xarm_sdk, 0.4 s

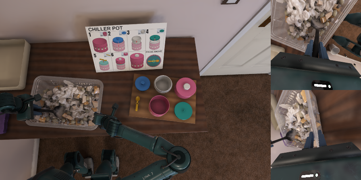R 396 -163 948, 41 49 -77, -11 -81 -58, 16. L 420 112 1043, -1 -7 -100, -99 -15 2, 19. Base. Camera 263 -361 1904, 26 -1 -97, -6 -100 0
right.set_servo_cartesian([396.4, -163.4, 947.8, -143.0, -16.0, -19.4])
right.set_gripper_position(127)
left.set_servo_cartesian([419.8, 112.0, 1043.2, 178.6, -4.1, -81.5])
left.set_gripper_position(148)
base.move(0.0, 0.0, 0.0)

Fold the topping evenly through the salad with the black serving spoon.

right.set_servo_cartesian([396.2, -163.0, 948.5, -143.1, -16.3, -19.1])
right.set_gripper_position(0)
left.set_servo_cartesian([419.0, 104.9, 992.4, 177.6, -26.3, -81.9])
left.set_gripper_position(71)
base.move(-0.1, 0.0, 0.0)
